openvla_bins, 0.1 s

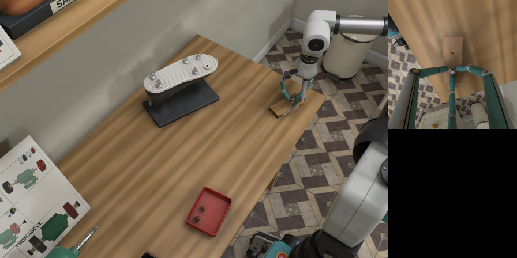R 365 -109 1373, -3 59 81, -5 -81 58, 24, tips 0 -19 199, 16 9 199, -16 9 200. Base. Camera 1071, 3 -58 -81

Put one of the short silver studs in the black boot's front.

128 128 128 128 128 128 33 128 130 127 126 127 127 130 126 128 128 128 128
